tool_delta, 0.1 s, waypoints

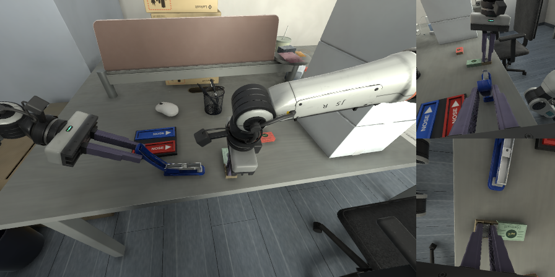R 69 412 277, -1 98 20, -5 -20 98, 12. L -185 338 277, 89 46 4, 4 0 -100, 26. Base. Head -3 46. Camera 434, 0 72 70, 100 0 0

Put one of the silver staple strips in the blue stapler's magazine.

R500501494501500500496 L498500504500499500498 B500500500 E498499
